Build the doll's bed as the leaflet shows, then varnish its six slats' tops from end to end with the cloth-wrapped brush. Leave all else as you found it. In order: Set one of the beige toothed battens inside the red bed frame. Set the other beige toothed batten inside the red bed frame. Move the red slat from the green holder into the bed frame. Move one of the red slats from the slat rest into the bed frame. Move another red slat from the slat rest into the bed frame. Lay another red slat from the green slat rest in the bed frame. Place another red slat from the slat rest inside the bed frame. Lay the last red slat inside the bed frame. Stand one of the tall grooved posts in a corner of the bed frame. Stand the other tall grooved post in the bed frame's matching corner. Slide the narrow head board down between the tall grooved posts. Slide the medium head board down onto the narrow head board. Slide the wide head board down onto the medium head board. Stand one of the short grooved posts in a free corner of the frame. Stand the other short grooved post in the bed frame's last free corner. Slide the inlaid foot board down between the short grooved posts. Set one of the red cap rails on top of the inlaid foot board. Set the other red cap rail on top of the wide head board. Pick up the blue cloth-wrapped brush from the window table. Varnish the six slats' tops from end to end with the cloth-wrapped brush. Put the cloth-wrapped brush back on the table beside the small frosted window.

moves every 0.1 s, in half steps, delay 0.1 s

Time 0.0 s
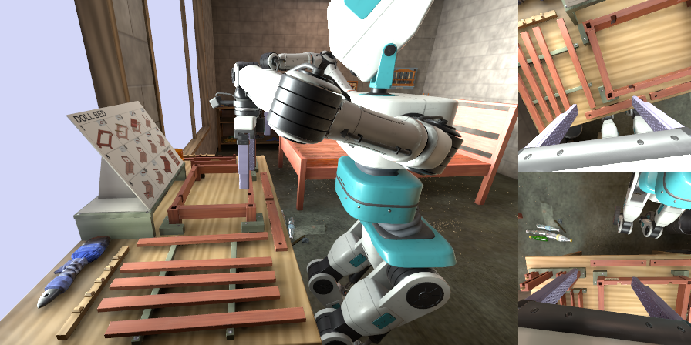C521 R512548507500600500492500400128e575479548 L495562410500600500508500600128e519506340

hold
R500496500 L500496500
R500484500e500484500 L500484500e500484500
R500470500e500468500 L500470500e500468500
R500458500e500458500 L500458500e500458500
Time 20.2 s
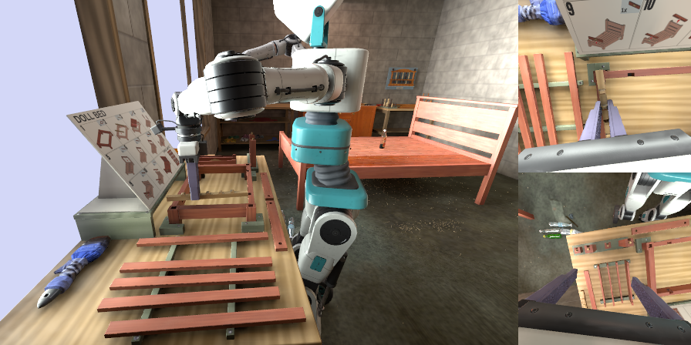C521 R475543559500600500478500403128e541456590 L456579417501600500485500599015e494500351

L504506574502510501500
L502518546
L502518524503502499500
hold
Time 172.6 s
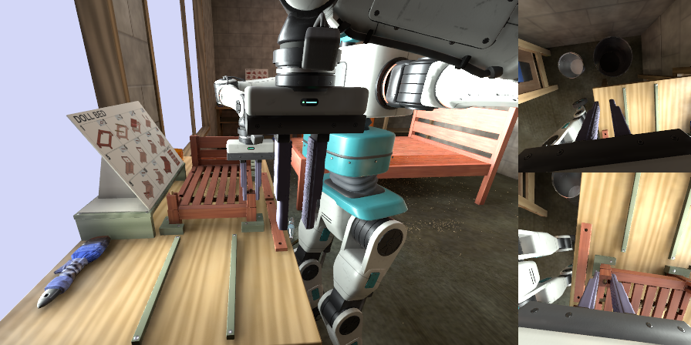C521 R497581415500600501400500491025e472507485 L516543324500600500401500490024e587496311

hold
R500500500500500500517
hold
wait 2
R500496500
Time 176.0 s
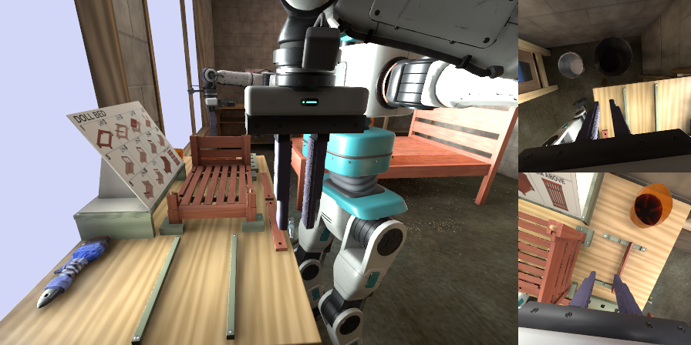C521 R446562538501600500476501597042e513498571 L516543324500600500401500490024e587496311

R470582562501520503500
R475572550502516501500
R484556532502512501500
R492540516499506502500
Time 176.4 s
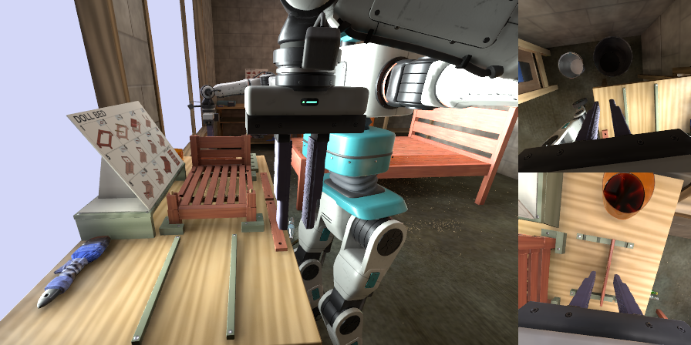C521 R440579552501600500490500600042e512500570 L516543324500600500401500490024e587496311

R498522506499502502500
hold
hold
hold
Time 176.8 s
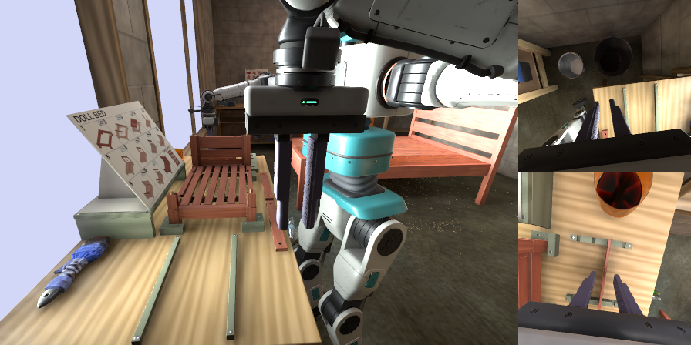C521 R440583553500600500492500600042e511501570 L516543324500600500401500490024e587496311

hold
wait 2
R500518500500500500484
R500536500
R500546500
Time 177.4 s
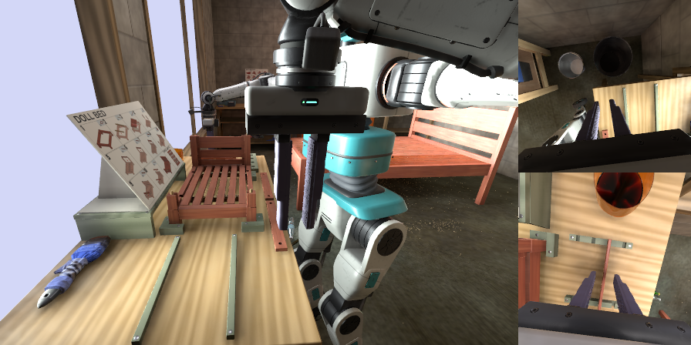C521 R440585553500600500492500600042e511501570 L516543324500600500401500490024e587496311

R499546502500498500500
R499540502
R500530500
R500516500
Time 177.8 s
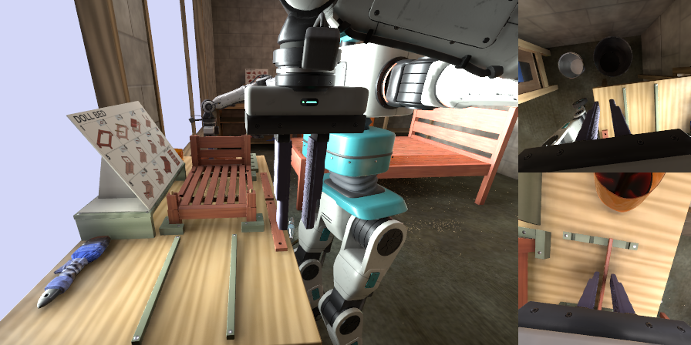C521 R440595553501600500491500600026e509503569 L516543324500600500401500490024e587496311

hold
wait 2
R502500501500500500474
hold
R500500500
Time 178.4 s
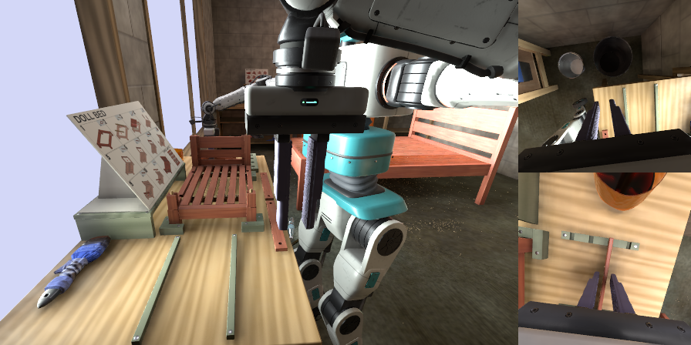C521 R440596553500600500491500600026e509503569 L516543324500600500401500490024e587496311

hold
hold
hold
R500488500
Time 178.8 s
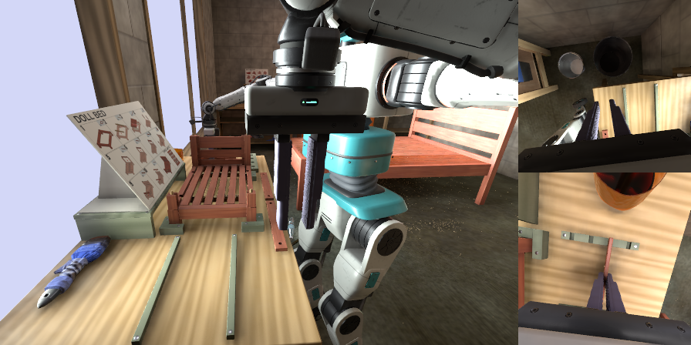C521 R440596553500600500491500600007e509503569 L516543324500600500401500490024e587496311

R501466498
R502442490
R504422474
R507410458
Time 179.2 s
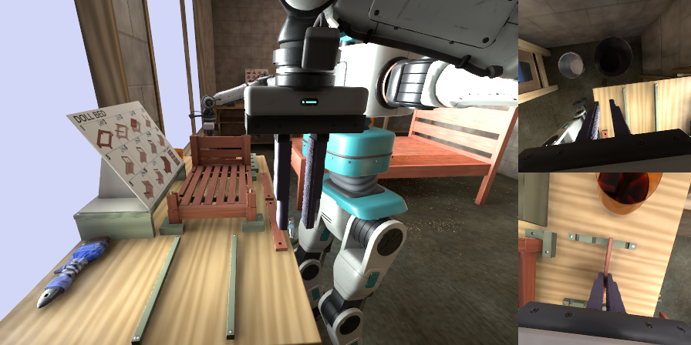C521 R440590552500600500491500600007e511502570 L516543324500600500401500490024e587496311

R510402444
R511400436
R510398433
R511400431
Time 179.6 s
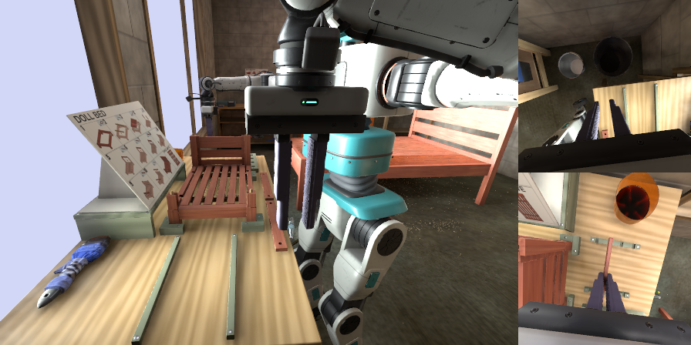C521 R442566539500600500491500600007e511500570 L516543324500600500401500490024e587496311

R511402430
R514410422
R515420414e454482468 Le499500502
R516436401
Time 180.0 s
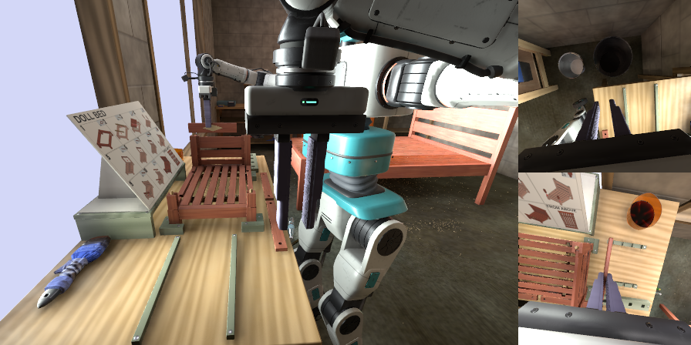C521 R445545523500600500491500600007e505498566 L516543324500600500401500490024e587496311

R517454391
R519476386
R518492383
R519508381
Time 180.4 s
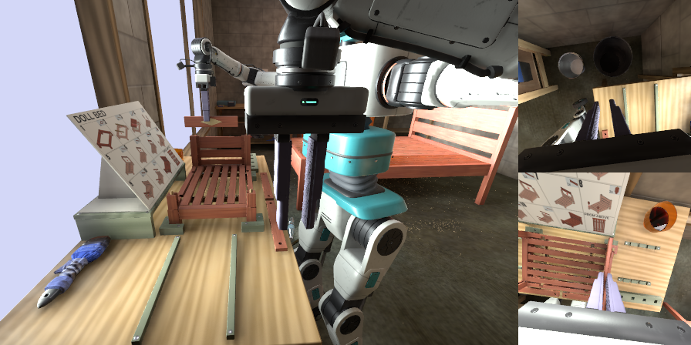C521 R449536499500600501491499600007e493495556 L516543324500600500401500490024e587496311

R520516379e450492434
R521520382e455480432
R521520382e458478424
R519520381
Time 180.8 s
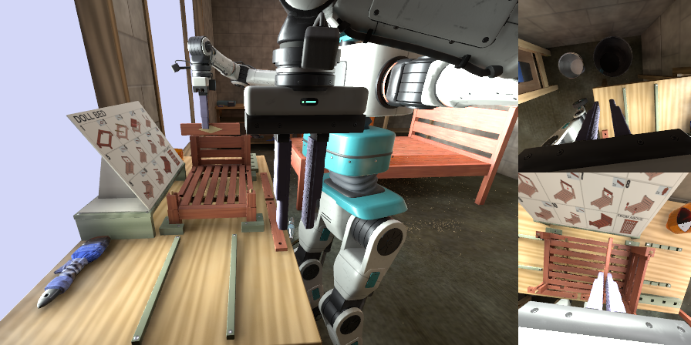C521 R453540473500600501491499600007e481493542 L516543324500600500401500490024e587496311

R519520381
R519518381
R520518384
R520520384499502502500
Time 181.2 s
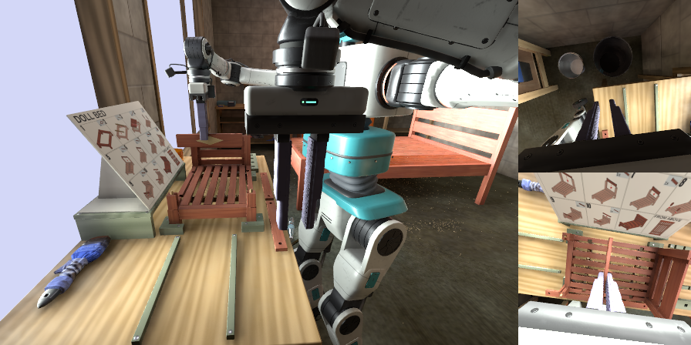C521 R458544447501600501491499600007e473491521 L516543324500600500401500490024e587496311

R518520383
R518526389
R516536399
R512550421
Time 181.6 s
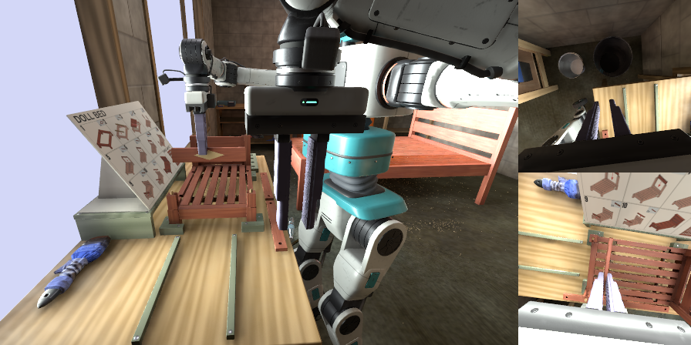C521 R462550422500600501492499600007e470492498 L516543324500600500401500490024e587496311

R508562450
R504562474
R500550489
R499532497
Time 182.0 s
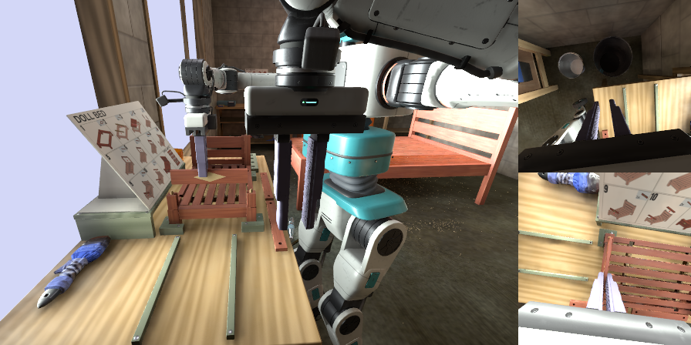C521 R463562412500600501492499600007e472498486 L516543324500600500401500490024e587496311

R499514502
hold
hold
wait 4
R504506501499500497500
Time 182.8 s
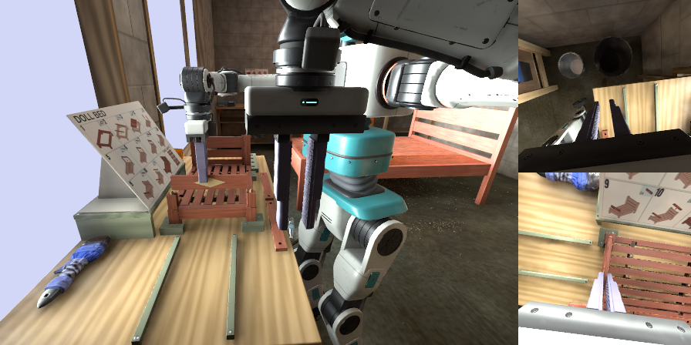C521 R463565412500600500492500600007e472500486 L516543324500600500401500490024e587496311

R506514502
R504518501
R502518501
R500520500
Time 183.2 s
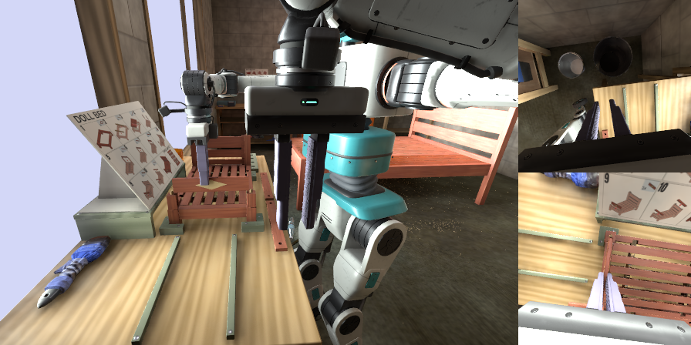C521 R464567412501600500492500600007e472502487 L516543324500600500401500490024e587496311

R500526500
R500538500
R499546502
R500540500
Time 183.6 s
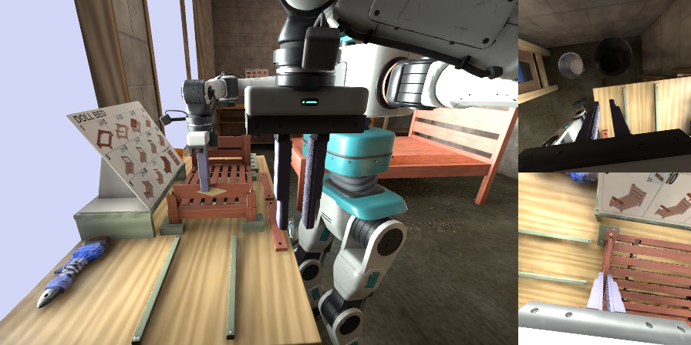C521 R464574412501600500492500600007e472505487 L516543324500600500401500490024e587496311

R500528500
R500514500
hold
hold
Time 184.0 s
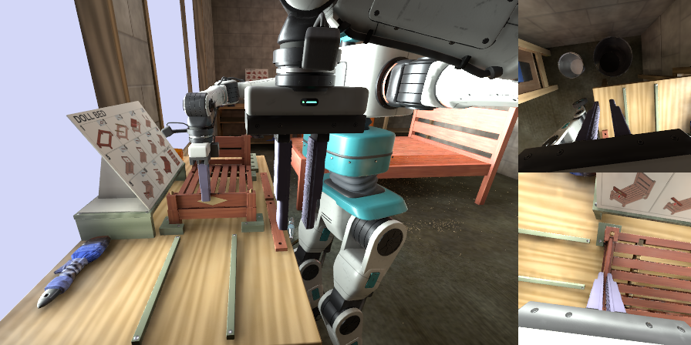C521 R464580412501600500492500600007e472508487 L516543324500600500401500490024e587496311

R500502500500500500540
R500502500500500500540
R500502500500500500540
R500502500500500500540
R500502500500500500540
hold
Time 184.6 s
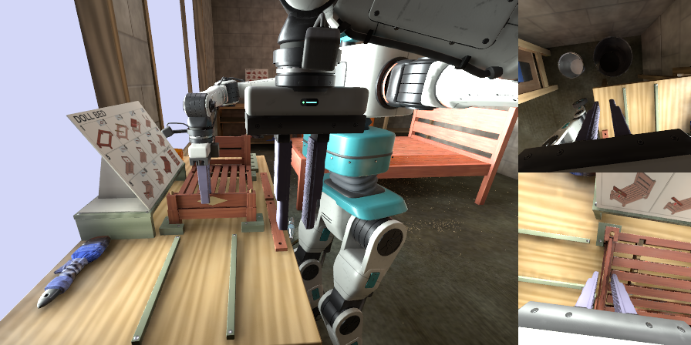C521 R464580412501600500492500600041e472508487 L516543324500600500401500490024e587496311

hold
hold
R500486500
R500464500
R508446501500492500500
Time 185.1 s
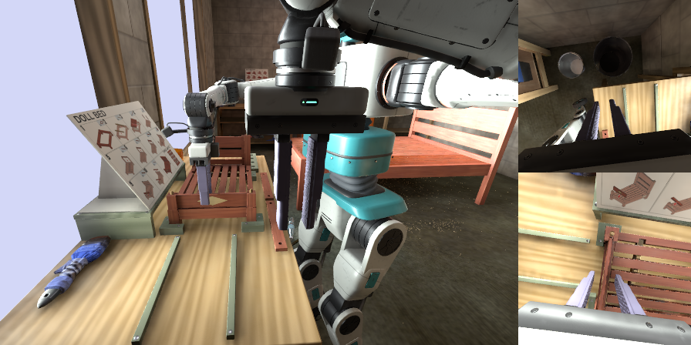C521 R464579412501600500492500600048e472507487 L516543324500600500401500490024e587496311

R525438503500478500500
R541450505500464500500
R554476505500454500500
R562494506501448498500
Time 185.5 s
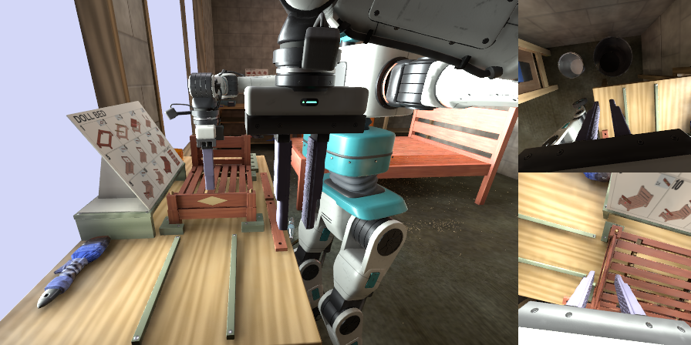C521 R469568413500600500477500597048e471502488 L516543324500600500401500490024e587496311

R567500508503442499500
R570502507502438501500
R571504505500438500500
R570504507501438498500
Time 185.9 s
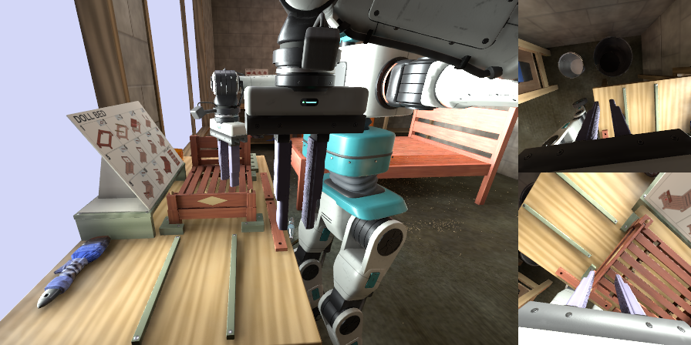C521 R482567414500600501443500582048e471501488 L516543324500600500401500490024e587496311

R572504508501440498500
R572504508500440500500
R570504507500438500500
R568510506501440498500
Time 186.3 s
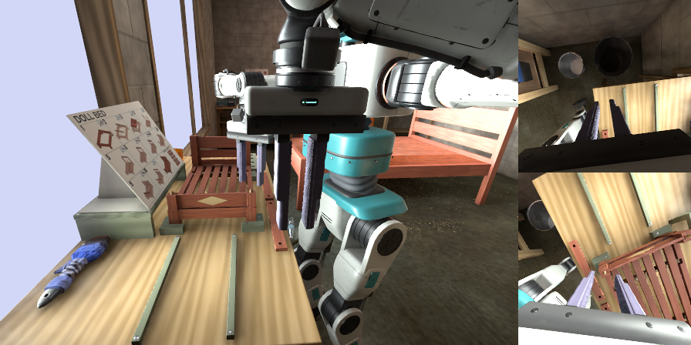C521 R499568416499600500409499542048e472502485 L516543324500600500401500490024e587496311

R566520506501444498500
R554540505500454500500
R537566505500468500500
R521580501499482497500
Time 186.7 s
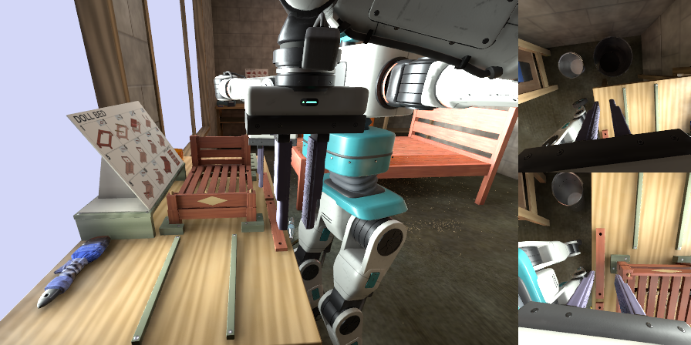C521 R513573417499600500400499501048e473505480 L516543324500600500401500490024e587496311

R508578501499492497500
R502566501
R502552501500500500500
R501534498
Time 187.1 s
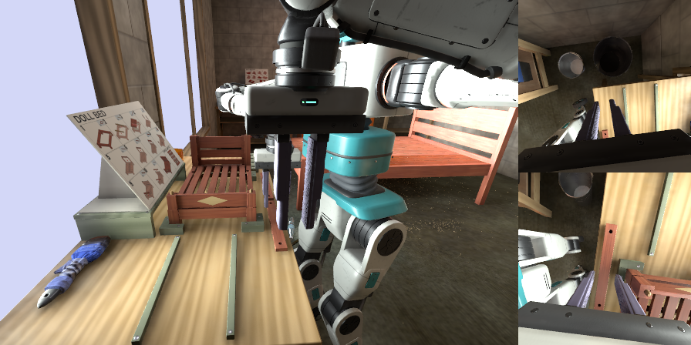C521 R516587417500600500400500492048e475513480 L516543324500600500401500490024e587496311

R500514500
hold
hold
hold
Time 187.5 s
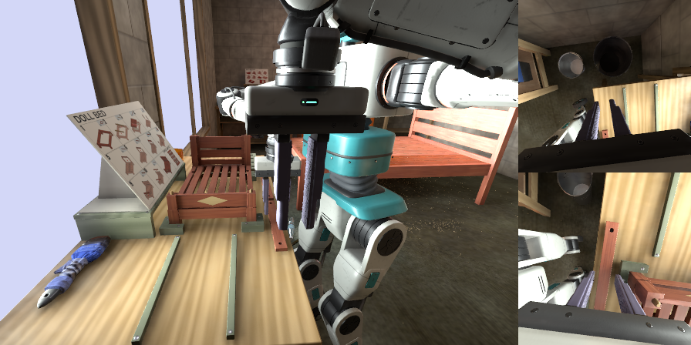C521 R516594417500600500400500492048e475516480 L516543324500600500401500490024e587496311

hold
R500500500
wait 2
R499522502e503506497
R501542503502498501500e503512497
R501546503
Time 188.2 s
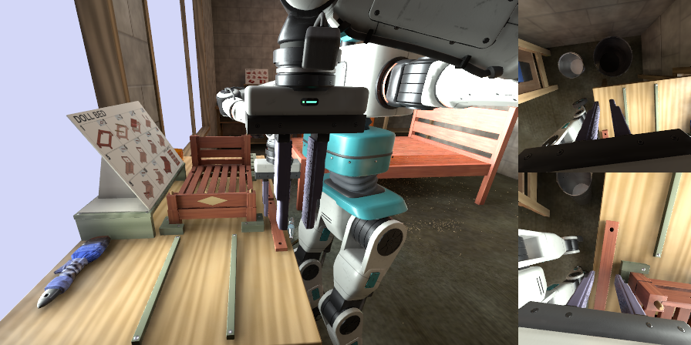C521 R516597418500600501400500492048e475516480 L516543324500600500401500490024e587496311

R500538500
R499520502
hold
R500500500
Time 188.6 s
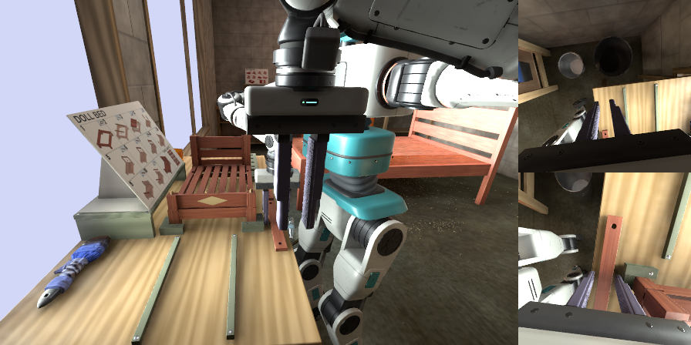C521 R516603418500600501400500491048e477520479 L516543324500600500401500490024e587496311

hold
R500500500500500500460
R500500500500500500460
R500500500500500500460
R500500500500500500460
R500500500500500500490
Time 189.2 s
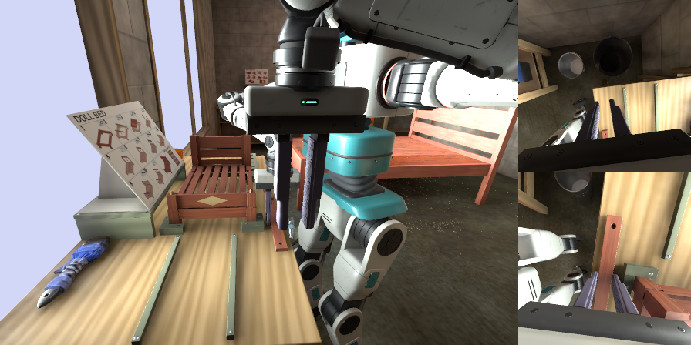C521 R516603418500600501400500491031e476520479 L516543324500600500401500490024e587496311

R500500500500500500490
R500496500500500500490
R500478500
R500456500
R498438499500502500500
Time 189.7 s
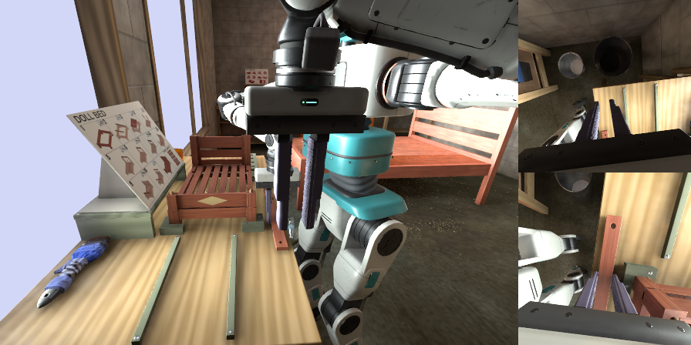C521 R516601418500600501400500491031e476519479 L516543324500600500401500490024e587496311

R498426499
R496420500502504501500
R494418500500508500500
R486414497500514500500
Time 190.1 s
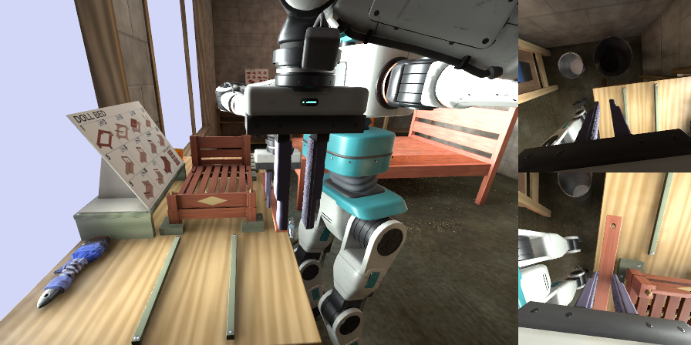C521 R515586418499600501400499493031e474511479 L516543324500600500401500490024e587496311

R478414496500520500500
R467424496501532498500
R456440496501542498500
R449466494500548500500
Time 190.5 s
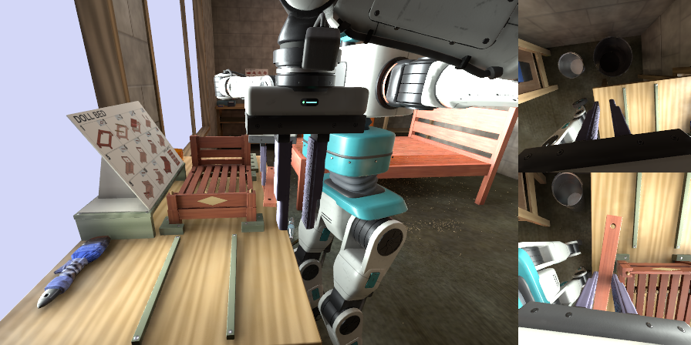C521 R511568417500600500400500509031e473502482 L516543324500600500401500490024e587496311

R445490492500550500500
R443502493499554502500
R438504494499556502500
R439506492499558502500
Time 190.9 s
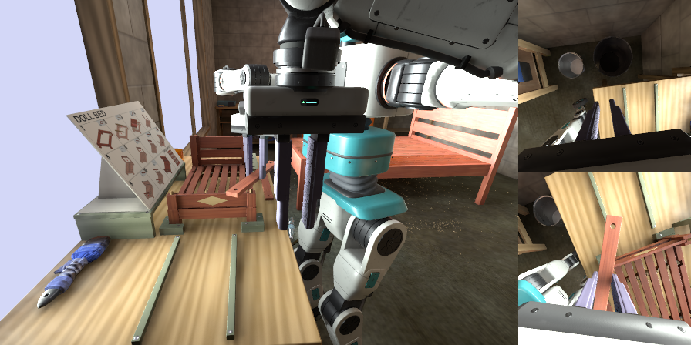C521 R499563416501600501411500546031e472499486 L516543324500600500401500490024e587496311

R439506492500558500500
R439506492500558500500
R439506492499558502500
R439506492499556502500
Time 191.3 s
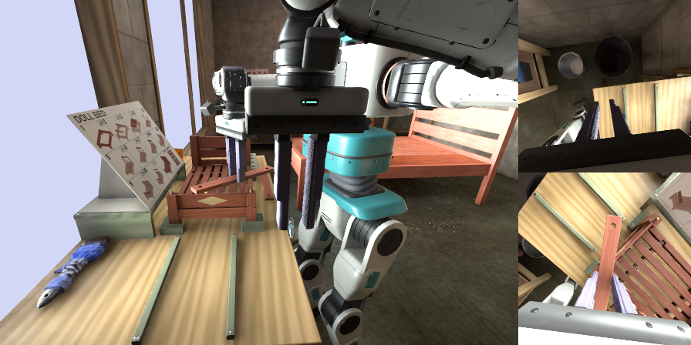C521 R485565414501600500440500580031e471500488 L516543324500600500401500490024e587496311

R443506493499554502500
R449506494499548502500
R459508495499540502500
R471514498500528500500
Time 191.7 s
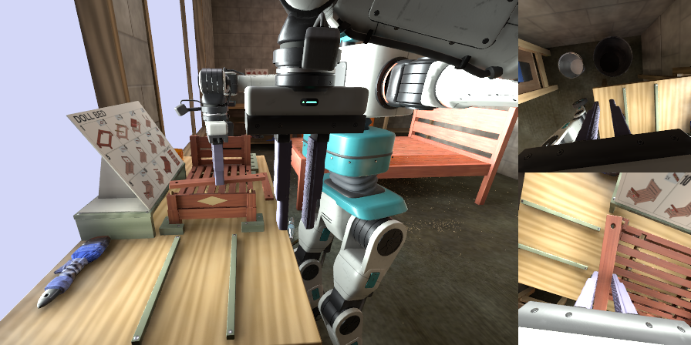C521 R473566413500600500477500597031e471501488 L516543324500600500401500490024e587496311

R482520497500516500500
R492514499
R498504499499502502500
hold
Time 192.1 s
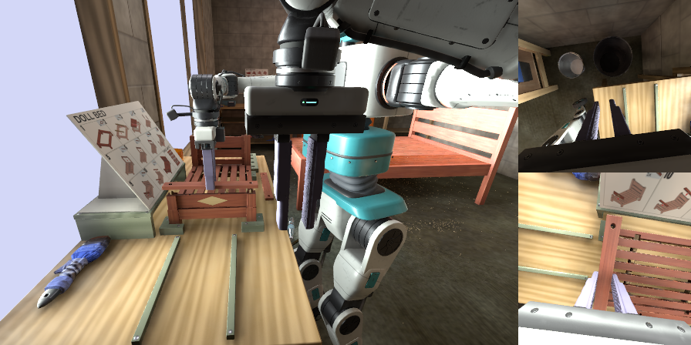C521 R468569412500600500492500600031e472502487 L516543324500600500401500490024e587496311

hold
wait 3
R499506502501500498500
R501514503501498496500
R501518503
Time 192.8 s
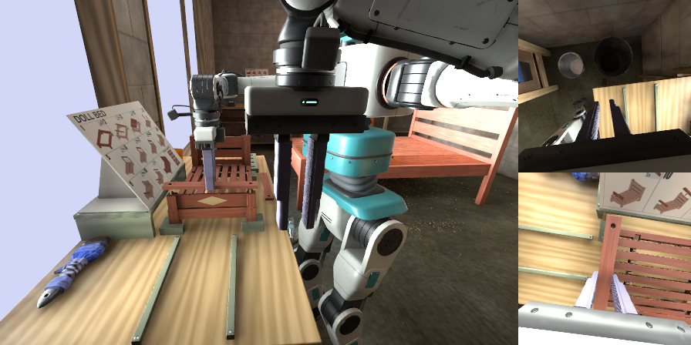C521 R468570412500600500492500600031e472503488 L516543324500600500401500490024e587496311

R500518500
R500516500
R500514500
hold
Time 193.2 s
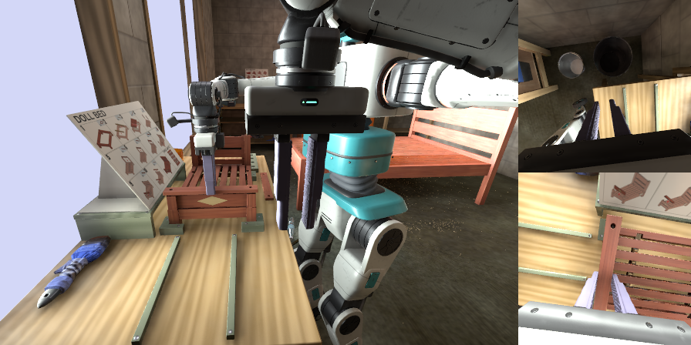C521 R468574413501600500491500600031e472505487 L516543324500600500401500490024e587496311

R500502500
hold
hold
R500502500500500500513 L500500500500500500524
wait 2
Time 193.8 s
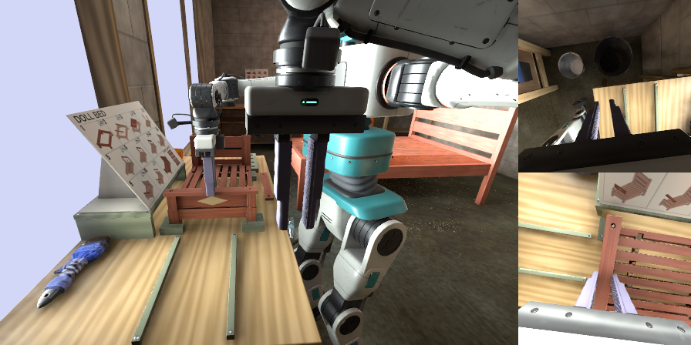C521 R468574413501600500491500600034e472505487 L516543324500600500401500490024e587496311

hold
hold
hold
R500490500 L498496510500496500500
R501474503 L498490529500490500500
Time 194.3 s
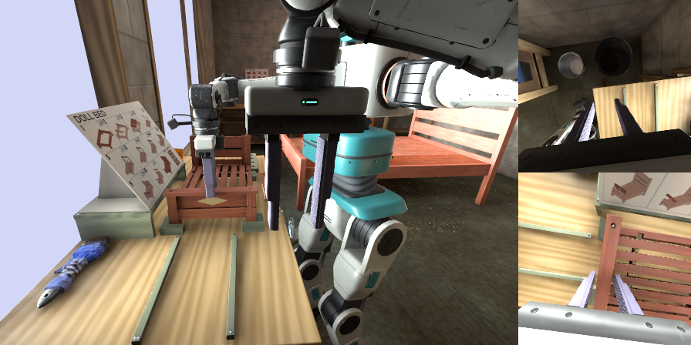C521 R468575413501600500491500600044e472505487 L516543324500600500401500490048e587496311

R500456513500502500500 L494494555500480500500
R496444528500504500500 L491508582500468500500
R493440547500506500500 L488522605500460500500
R491436565500510500500 L487528619500456500500e443496509
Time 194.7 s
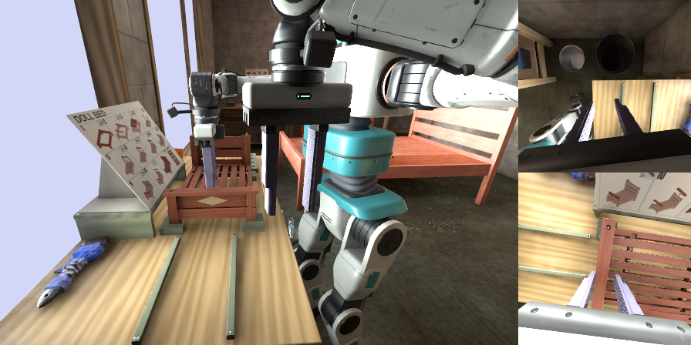C521 R468568414501600500492500600044e471501491 L515542333500600500402500479048e583496311

R491434576500510500500 L488530624500454500500
R490432577500510500500 L487528625502452501500
R490434577500510500500 L487530625502452501500
R490434577503510499500 L487530625503452499500
